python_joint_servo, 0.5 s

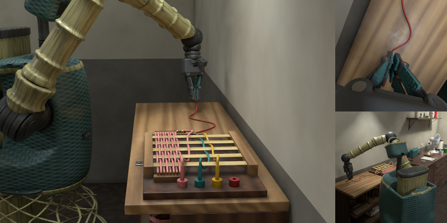R joints 149 -8 58 97 -35 -69 132, 552 243 65, 11 -18 -98, -87 -50 0, 4. Torso joints 366. Base. Camera 925 -1334 432, -28 92 -26, 96 29 0
arm.servo_j([2.603, -0.147, 1.011, 1.690, -0.615, -1.211, 2.311])
arm.gripper.move(0.004)
torso.move(0.366)
base.move(0.000, 0.000, 0.000)

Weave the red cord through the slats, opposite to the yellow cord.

arm.servo_j([2.591, 0.102, 1.122, 1.903, -0.868, -1.170, 1.768])
arm.gripper.move(0.000)
